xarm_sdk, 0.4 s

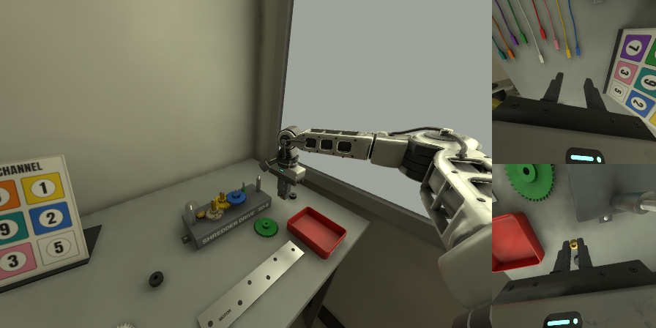R 480 -360 48, 0 0 -100, 98 20 0, 14. L 382 366 182, 0 1 -100, 98 -21 0, 40. Base. Camera 122 -40 414, 79 -39 -47, -44 -90 0
right.set_servo_cartesian([479.7, -360.5, 48.4, -179.8, 0.0, 101.5])
right.set_gripper_position(106)
left.set_servo_cartesian([382.3, 365.9, 182.2, -179.8, -0.4, 78.1])
left.set_gripper_position(312)
base.move(0.0, 0.0, 0.0)

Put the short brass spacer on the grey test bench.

right.set_servo_cartesian([479.5, -362.9, 15.7, -180.0, 0.2, 101.6])
right.set_gripper_position(0)
left.set_servo_cartesian([382.4, 366.1, 182.2, -179.8, -0.4, 78.1])
base.move(0.1, 0.0, 0.0)
